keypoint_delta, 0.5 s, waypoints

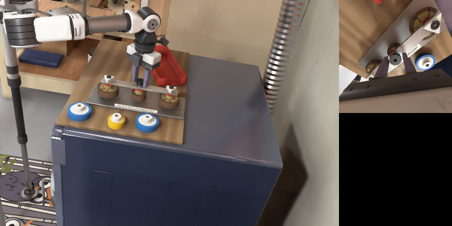R -3 671 1082, 0 100 0, 81 0 -59, 37. Base. Camera 773, 9 59 80, 99 -15 0

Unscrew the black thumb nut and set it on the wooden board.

R499500501543500486460500513 B500500500
